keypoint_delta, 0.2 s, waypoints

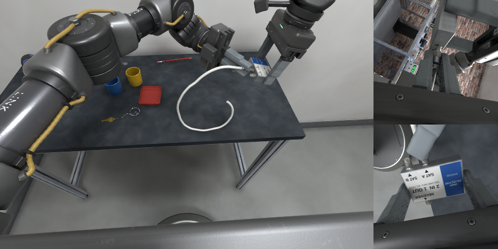R 202 299 381, -21 98 -2, -5 1 100, 74. L 147 292 374, 73 14 -67, 23 -97 4, 10. Camera 1343, 0 82 57, 100 0 0

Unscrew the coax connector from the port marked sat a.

R501499500497500509498500490 L495522495507467513512445503
